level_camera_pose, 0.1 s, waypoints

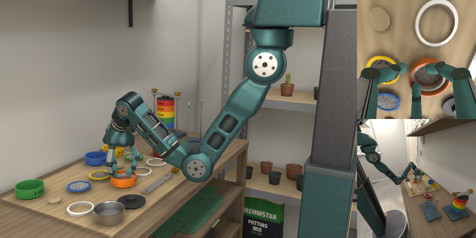R -184 465 1127, -1 100 1, 61 1 -79, 41, tips 0 -30 152, 24 14 151, -24 14 151. Base. Camera 509, 0 25 97, 100 -2 0
R454616532499600501561501421041t500500500i500500500m500500500 B500500500

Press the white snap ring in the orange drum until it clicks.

R454621532500600500562500422045i502501502m498501502
